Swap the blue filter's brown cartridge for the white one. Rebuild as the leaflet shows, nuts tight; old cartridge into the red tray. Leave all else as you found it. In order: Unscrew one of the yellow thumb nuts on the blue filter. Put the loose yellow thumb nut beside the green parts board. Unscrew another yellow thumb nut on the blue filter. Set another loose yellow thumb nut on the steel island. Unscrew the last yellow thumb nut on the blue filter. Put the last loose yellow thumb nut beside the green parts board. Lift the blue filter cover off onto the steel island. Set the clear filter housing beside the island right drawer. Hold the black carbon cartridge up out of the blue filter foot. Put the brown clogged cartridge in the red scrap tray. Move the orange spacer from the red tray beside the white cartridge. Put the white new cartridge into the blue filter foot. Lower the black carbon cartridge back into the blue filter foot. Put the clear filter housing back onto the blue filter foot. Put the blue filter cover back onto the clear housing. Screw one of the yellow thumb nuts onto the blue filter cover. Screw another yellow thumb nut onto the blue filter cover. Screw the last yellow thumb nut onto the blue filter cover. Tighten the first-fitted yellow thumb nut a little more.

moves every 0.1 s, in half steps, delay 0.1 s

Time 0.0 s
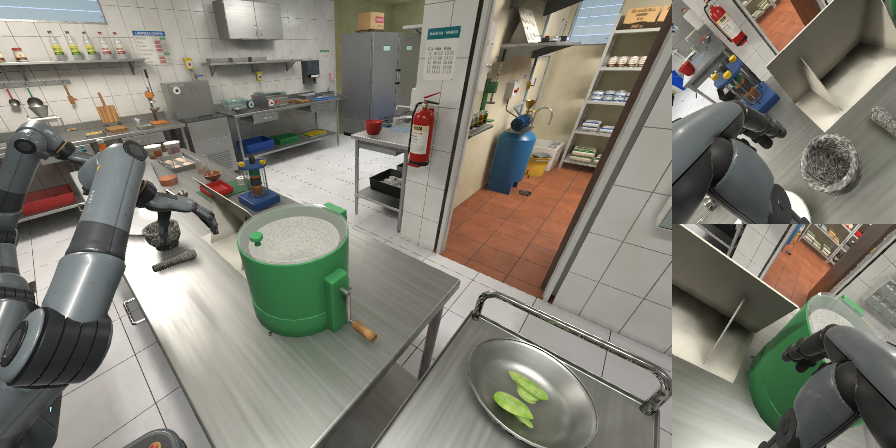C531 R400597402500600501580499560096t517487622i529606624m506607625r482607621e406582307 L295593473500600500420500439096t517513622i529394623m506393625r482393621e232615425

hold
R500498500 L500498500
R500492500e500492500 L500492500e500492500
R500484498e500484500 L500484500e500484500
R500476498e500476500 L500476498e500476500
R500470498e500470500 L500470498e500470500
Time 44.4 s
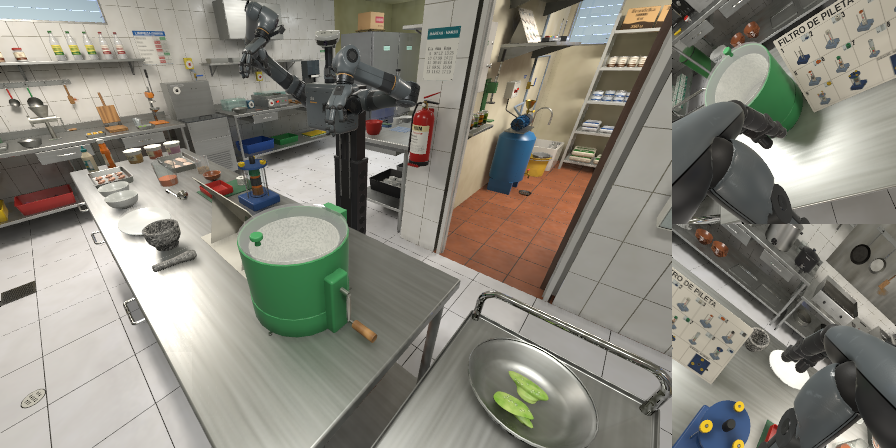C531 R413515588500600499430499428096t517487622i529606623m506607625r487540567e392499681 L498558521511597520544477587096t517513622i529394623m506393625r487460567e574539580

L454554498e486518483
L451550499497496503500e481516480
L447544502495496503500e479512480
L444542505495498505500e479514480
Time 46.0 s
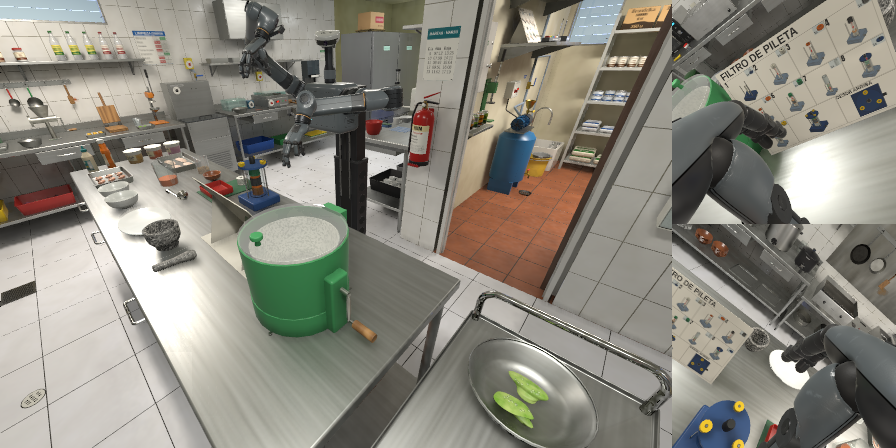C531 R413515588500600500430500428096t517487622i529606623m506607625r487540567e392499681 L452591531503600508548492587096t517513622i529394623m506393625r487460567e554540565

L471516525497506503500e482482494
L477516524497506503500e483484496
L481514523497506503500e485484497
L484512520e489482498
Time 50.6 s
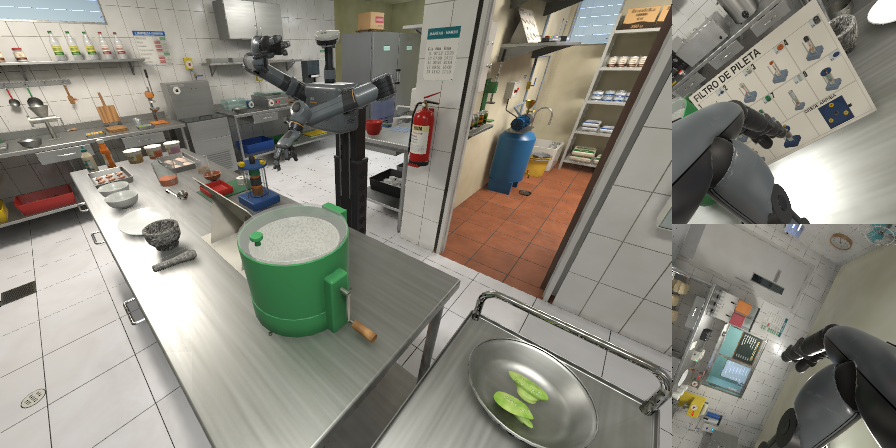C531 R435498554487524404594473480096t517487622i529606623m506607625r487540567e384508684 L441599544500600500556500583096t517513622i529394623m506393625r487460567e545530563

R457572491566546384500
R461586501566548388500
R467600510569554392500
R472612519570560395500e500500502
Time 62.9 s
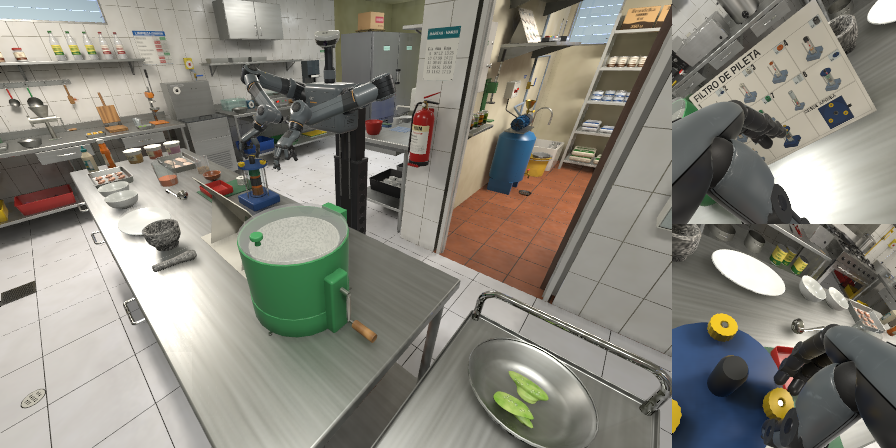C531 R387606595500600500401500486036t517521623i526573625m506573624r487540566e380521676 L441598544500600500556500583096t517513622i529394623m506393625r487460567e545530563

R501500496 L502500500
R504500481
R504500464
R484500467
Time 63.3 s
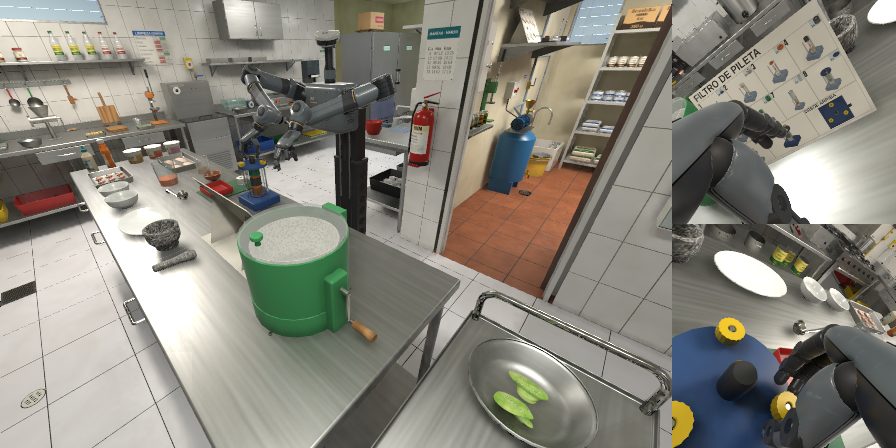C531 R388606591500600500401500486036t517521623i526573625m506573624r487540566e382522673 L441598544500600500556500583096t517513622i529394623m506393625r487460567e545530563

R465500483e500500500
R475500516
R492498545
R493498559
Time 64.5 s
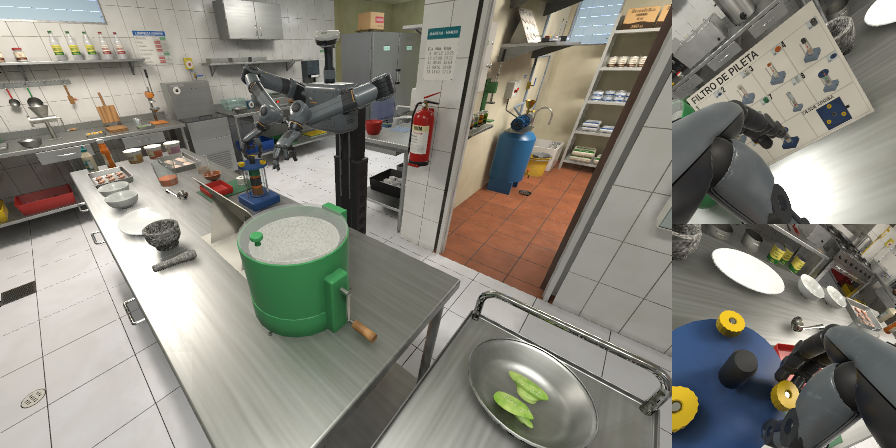C531 R391606591500600501401500487039t517521623i526574625m506579626r487540566e383521672 L440599544500600500557500582096t517513622i529394623m506393625r487460567e545530563

R446500480i500499500m500492499
R455500517m500497499
R478500548m500500499e483490543 L495498505
R489498558m500501500e485484549 L495498505
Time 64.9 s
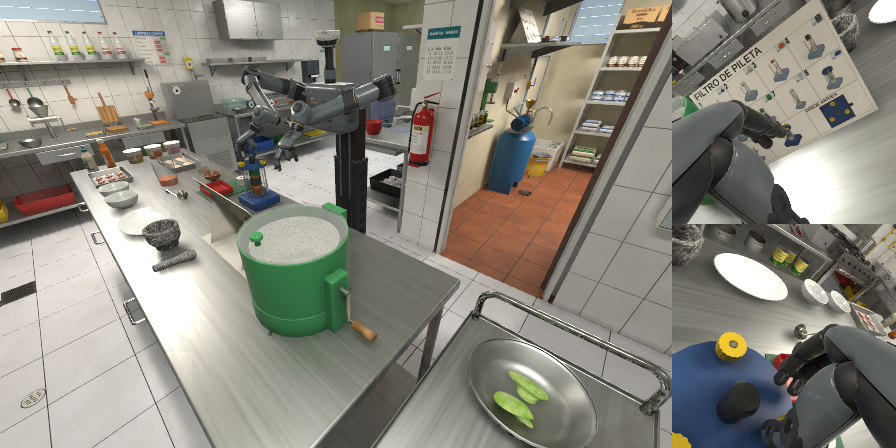C531 R384605592501600500401501485037t521519624i526573625m506572624r487540566e380522676 L442599543500600500556499583096t517513622i529394623m506393625r487460567e546530563

R487500560e485490549
R517500547t494507500e494490526 L497498505498502500500
R552500523t496508499
R550500484t499503500
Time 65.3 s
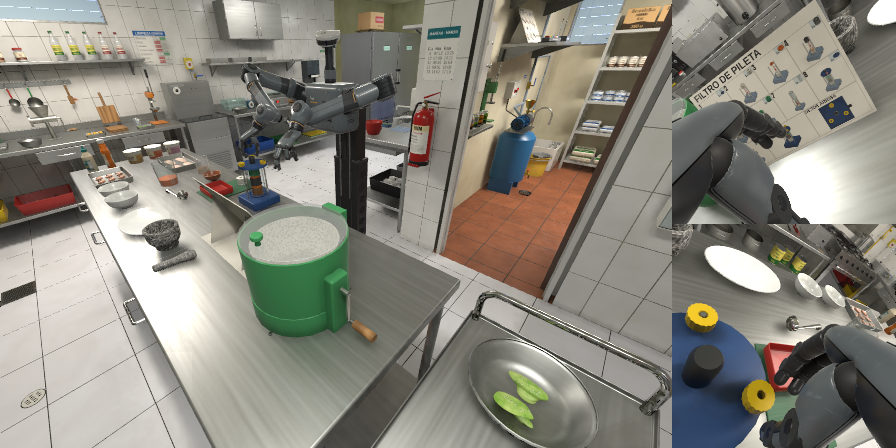C531 R386605601500600500401500486037t516520624i526573625m506573624r487540566e379520682 L441598544500600499556500583096t517513622i529394623m506393625r487460567e545530563

R528500452t501500500 L503502495
R518500436 L506502492
R512502438i499492499 L507502494
R481500453i499494499e508506480 L507502496
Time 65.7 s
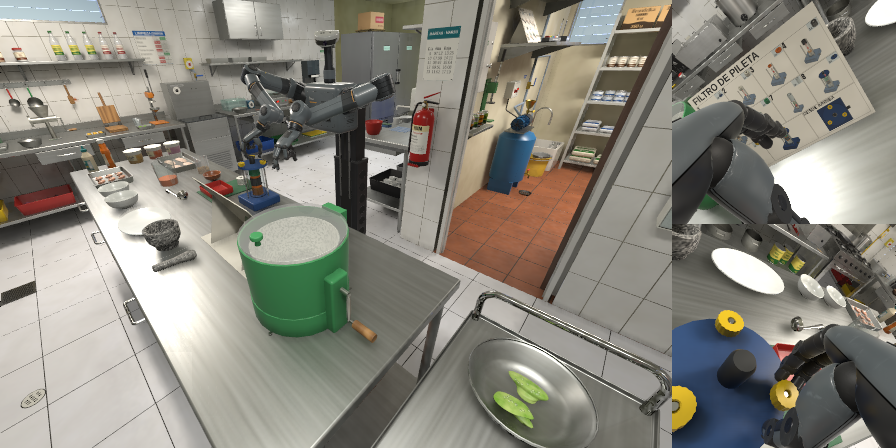C531 R391605593500600500401500487040t517521624i526575625m506579625r487540566e381521674 L440599544500600499557500582096t517513622i529394623m506393625r487460567e545530563

R446500480i500499500m500493499e496504507 L506500499500498500500
R453498517e486498530
R478498548i500501500m500499500e481494543 L493498506500500500500
R487498558m500501500e481492550
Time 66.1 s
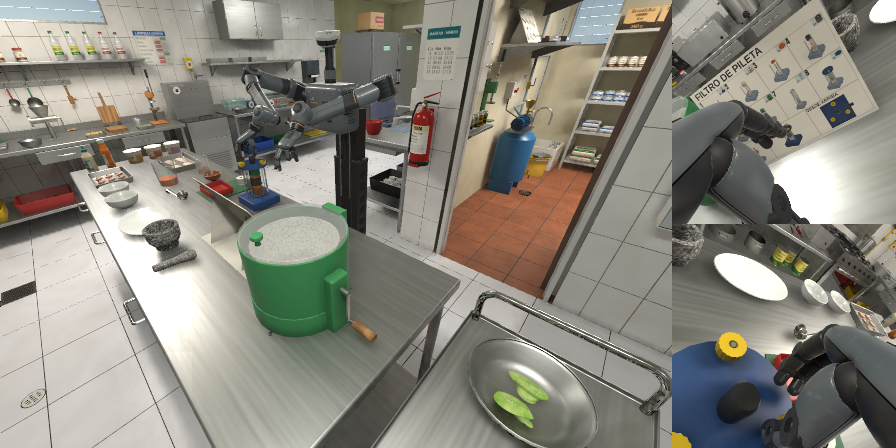C531 R384605591500600500401500485036t518520624i526572625m506572625r487540566e381522674 L442599543500600500556500583096t517513622i529394623m506393625r487460567e546531563

R487502560m500501500e485490549 L499498504
R519500545t494508499e495490524 L499498504
R552500521t496509499e506492492 L495498503
R548500485t499502500e513496468
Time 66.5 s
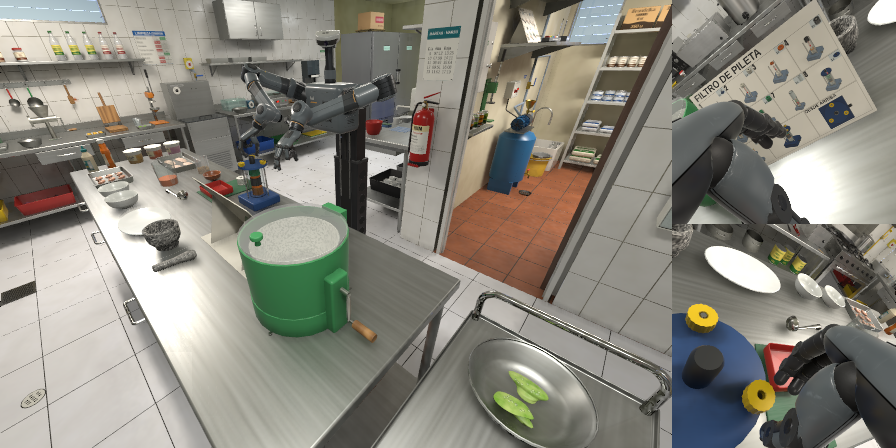C531 R388605601500600500401500486036t516521623i526573624m506573625r487540566e379519681 L441598544500600500556500583096t517513622i529394623m506393625r487460567e545531563

R527500455t501500500
R520500436 L505502495
R512502438t501499500i499492500 L507502494
R479500454i499494500m500495499
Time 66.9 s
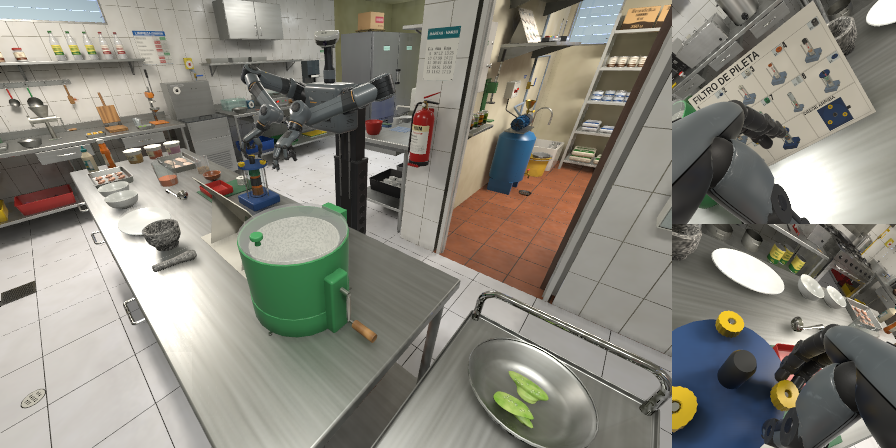C531 R391605593500600500401500487040t516521623i526575625m506580626r487540566e382520674 L440599544500600500556500583096t517513622i529394623m506393625r487460567e545531563

R446500480i500499500m500492499 L506500499
R453500517m500497500
R478500548m500500501e485486542 L495498505
R487498558i500501500m500501500 L495498505
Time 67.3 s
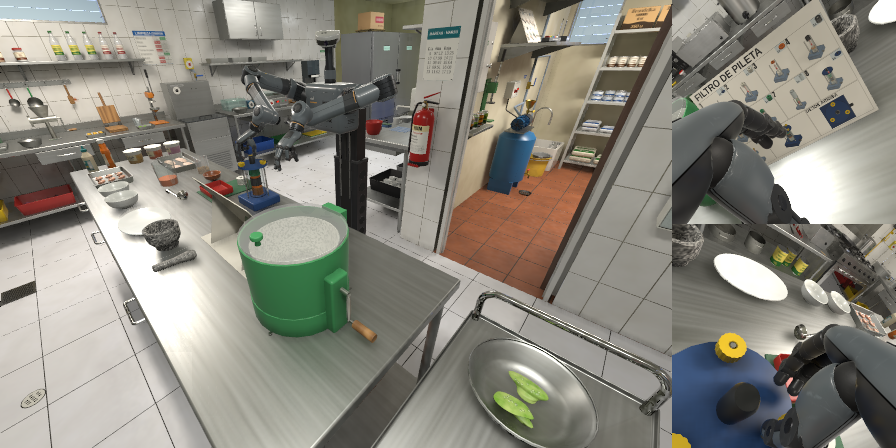C531 R384605592501600500401501485037t521519624i526572625m506572625r487540566e380521676 L441599543500600500556500583096t517513622i529394623m506393625r487460567e546531563

R487500560 L499498504
R519500547t494507499 L497498505
R552500523t496509499
R548500485t499503500
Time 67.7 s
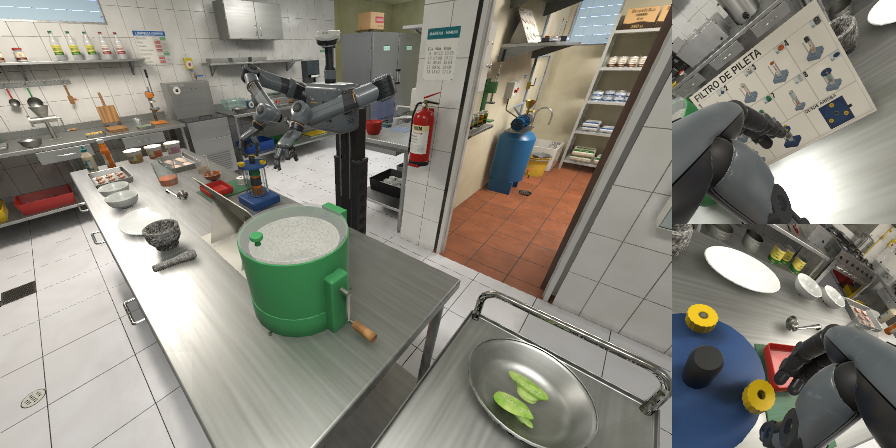C531 R387605601500600500401500486037t516520623i526573625m506573625r487540566e378520682 L441599544500600500556500583096t517513622i529394623m506393625r487460567e545531563

R528500452t501500500 L503502495
R518500436e521504450 L507502494
R515500441i499492499
R496500464m500494499 L506500499
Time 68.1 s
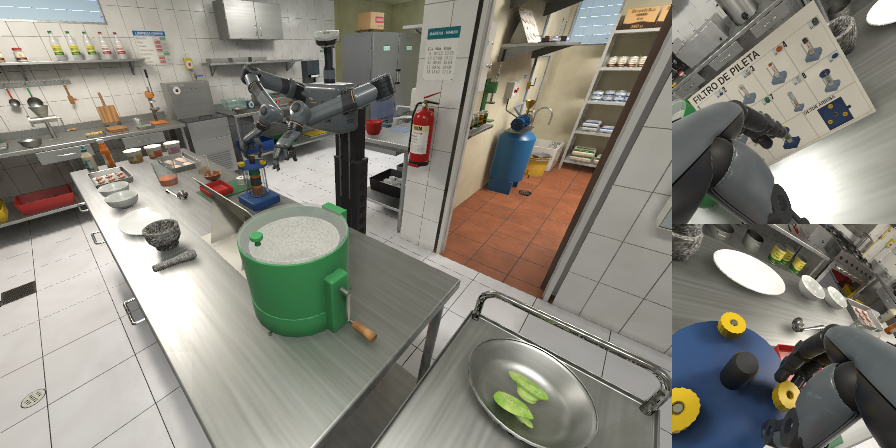C531 R391605592500600500401500486040t517521623i526575625m506580626r487540566e382521674 L440599544500600500556500583096t517513622i529394623m506393625r487460567e545531563

R474500494i500499500m500492499
R472498523
R485500540m500499500 L495498505
R495502530m500501500
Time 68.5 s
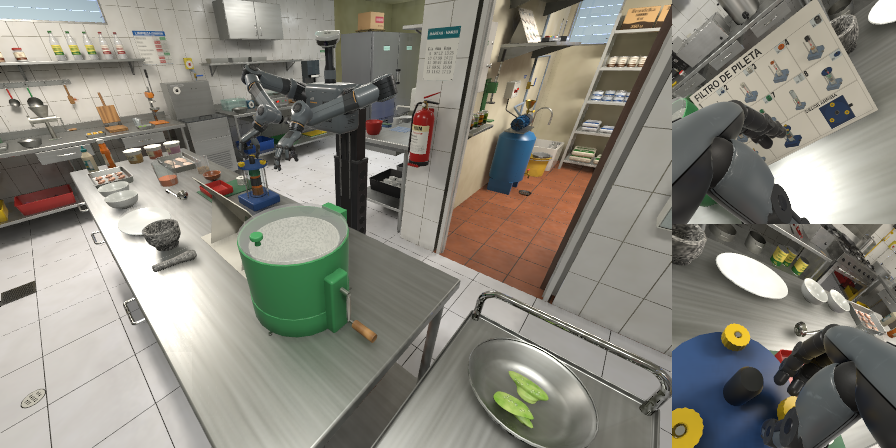C531 R388605592500600500401500486035t517521623i526573625m506572624r487540566e382521673 L442599543500600500556500583096t517513622i529394623m506393625r487460567e546531563

hold
hold
hold
R500498500
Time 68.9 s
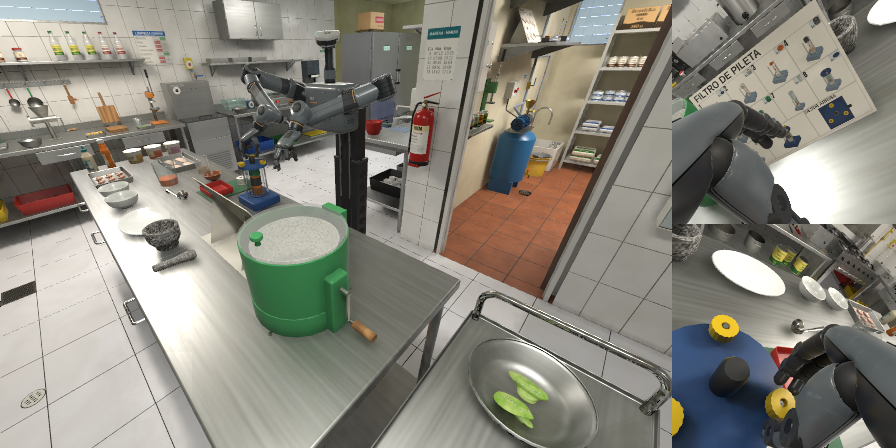C531 R388605595500600500401500486036t517521623i526573625m506573625r487540566e380521676 L441599543500600500556500583096t517513622i529394623m506393625r487460567e545531563

hold
Rt500504500i500495500m500495500
hold
R502500500t500504500i500495500m500495500
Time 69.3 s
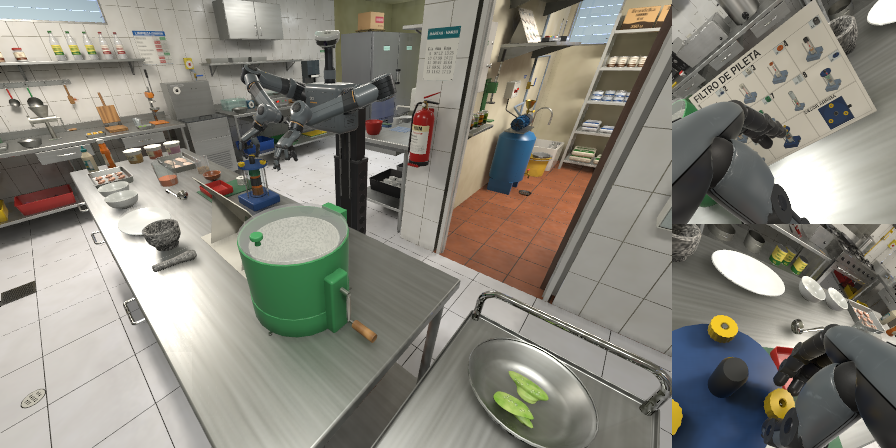C531 R387605595500600500401500486029t517523623i526569625m506569625r487540566e380521677 L441599544500600500556500583096t517513622i529394623m506393625r487460567e545531563

Rt500504500i500495500m500495500
Ri500495500m500495500
Rt500499500i500499500m500499500
Rt501507499i500497499m500497499r500500499
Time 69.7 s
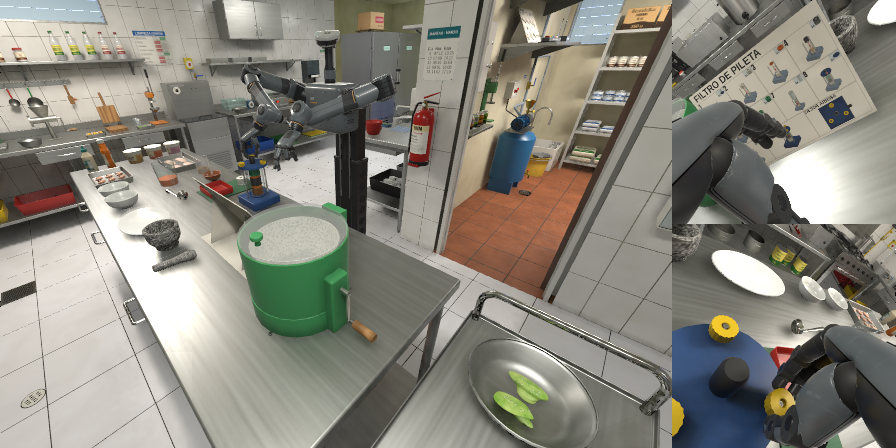C531 R387605595500600500401500486025t517525624i525566625m506566625r487540566e380521677 L441599544500600500556500583096t517513622i529394623m506393625r487460567e545531563

Rt501515496i499493498m500494497r500500497
Rt502521494i499490497m500491496
R500496500r500500497
R500494500t502519494i499489496m500489496r500500497
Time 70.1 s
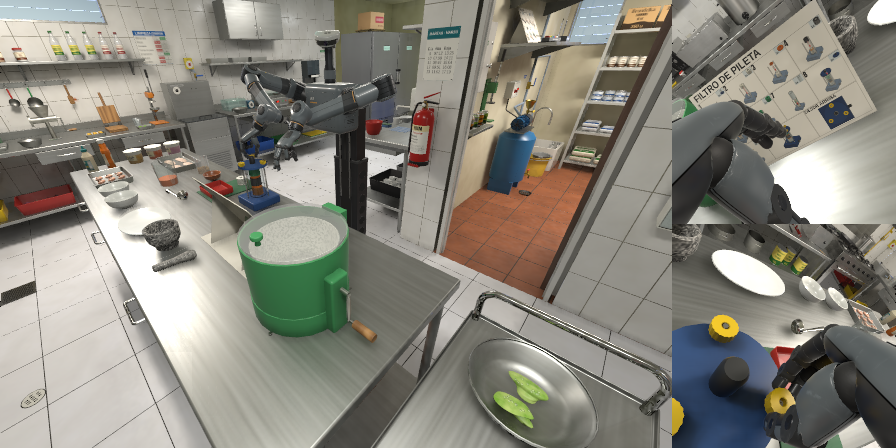C531 R388605595500600500401500486022t517527623i525565625m506565624r487540564e380521677 L441599544500600500556500583096t517513622i529394623m506393625r487460567e545531563

R500492500i499489497r500500497
R500492500r500500497
Rm500490496r500500497
hold
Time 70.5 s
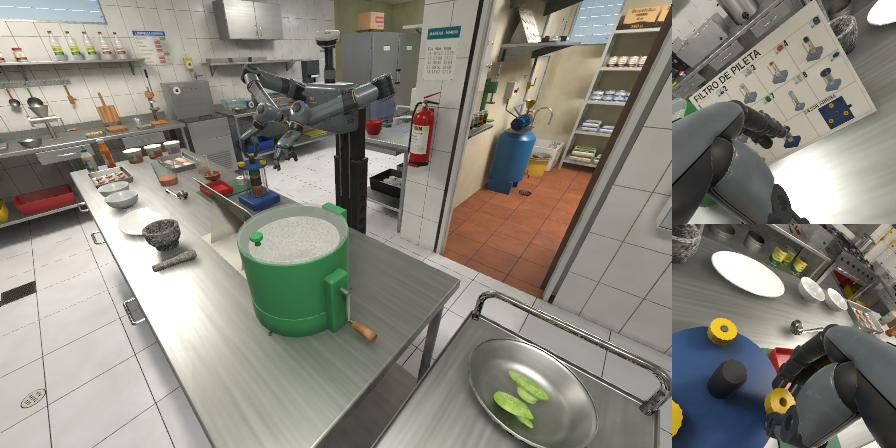C531 R388603595500600500401500486021t517527623i525565625m506565624r487540559e380520677 L441599544500600500556500583096t517513622i529394623m506393625r487460567e545531563

Rr500501498
hold
R500490502 Lt500495502i499505501m500506500
R500472502t501519495r500501499e504482507 Lt500489502i499511501m500511500
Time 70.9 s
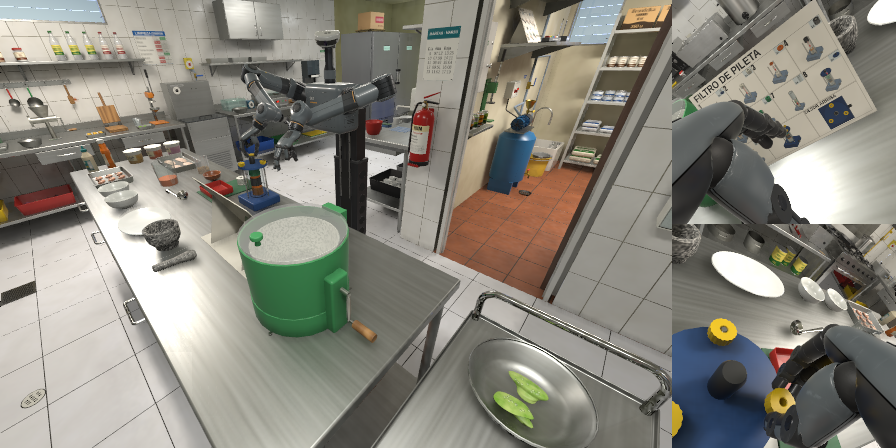C531 R388603595500600500401500486021t517527623i525565625m506565624r487541558e380520677 L441599544500600500556500583096t517512622i529396624m506394625r487460567e545531563

R498458500e505476513 Lt500489502i499511501m500512500
R499454502500496500500e504478518 Lt500490500i499512500m500512500
R489462523500492500500e493482541 Lt500490500i499511500m500512500
R471480560500488500500e481488578 Lt500491500i499511500m500512500
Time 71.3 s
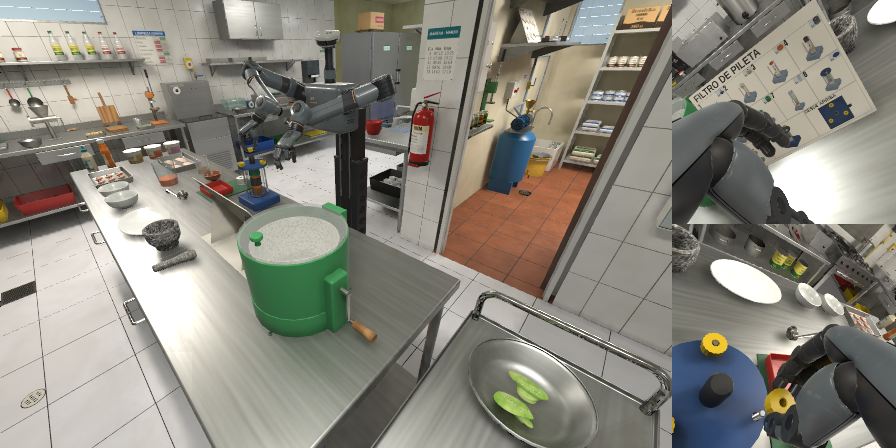C531 R387595595500600500401500484021t517527623i525565625m506565624r487542557e381516680 L441599544500600500556500583073t517499624i528410625m506409625r487460567e545531563

R456506584500484500500e474500602 Lt500489500i499511500m500512500
R451530591500480500500e476516608 Lt500490500i500504500m500505500
R463560572500476498500e480530583 L499498502t500492500i500504500m500505500
R482594539500478498500e481544535 Lt500492499i500506499m500506499r500500499
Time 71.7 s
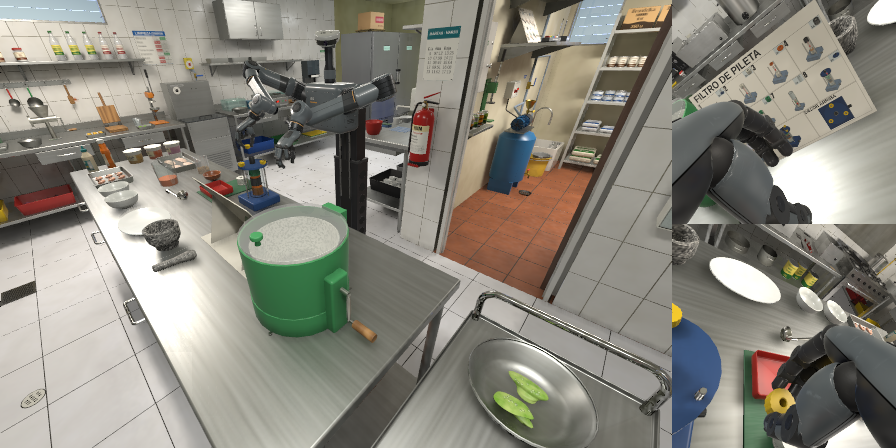C531 R378598613500600500404500471021t517527623i525565625m506565624r487542557e376516699 L441599544500600500556500583050t517487624i527420625m506420625r487460567e545531563

R496614511500480500500e481552496 L501490496t500501500i500502500m500502500
R501622498500480500500e482558477 L499474496t500497500i500503500m500502500
R501622498500480500500e485562471 L483466514500508500500t500501500i500499500m500498500
R500620502498480500500e486566475 L457474545500518500500i500499500m500499500
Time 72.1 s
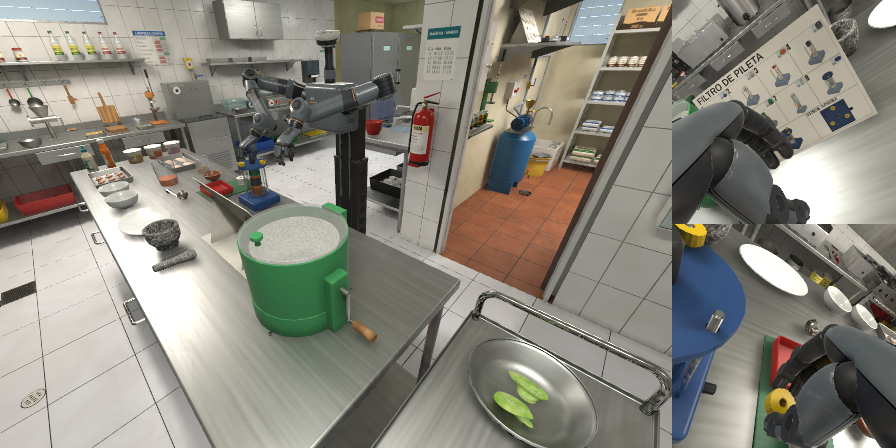C531 R377622615500600501410501456021t517527623i525565625m506565624r487542557e372527702 L441595544500600500556500583042t517483624i526424625m506424624r487460566e546530563

R501616504498482500500e488568476 L432486569500524500500
R499608502498484499500e493564477 L418492581500530500500e430494483
R498590499498486499500e497554480 L414496581500532500500e423496485
R501566496498492500500 L416500581500532500500e419500488
